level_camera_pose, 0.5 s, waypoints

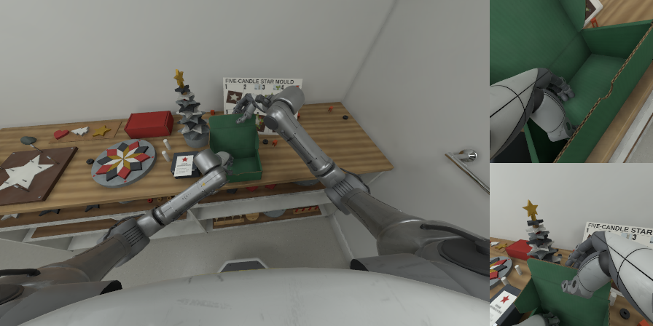R -30 422 547, -65 76 -1, -19 -14 97, 27, tips 15 29 134, 25 72 136, 7 72 135, -11 73 132. L -90 673 454, 0 100 1, -29 1 -96, 60, tips 13 -15 134, 25 -90 135, 7 -92 135, -11 -94 131. Base. Head -4 53. Camera 692, 0 80 59, 100 0 0
R493605387435576499481486597027t500500500i500500500m500500500r500500500 L477668363500600501471501404060t500500500i500500500m500500500r500500500 B500500500 E500500

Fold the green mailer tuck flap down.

R493606387435576499481486597020t501505500i500496500m500495500r500496500 L477671363499600500471500404066t499505501i501497500m500499500 E501500
